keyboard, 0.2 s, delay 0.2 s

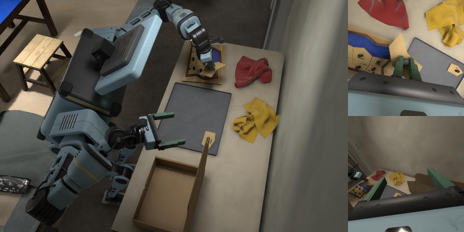R -26 970 632, 93 21 30, 31 -4 -95, 110. L 148 1207 1143, 35 94 -3, -4 -2 -100, 15. Base. Camera 2180, -3 82 58, 100 3 0

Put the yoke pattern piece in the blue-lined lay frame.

L> d3 f31 w43 q12 x2
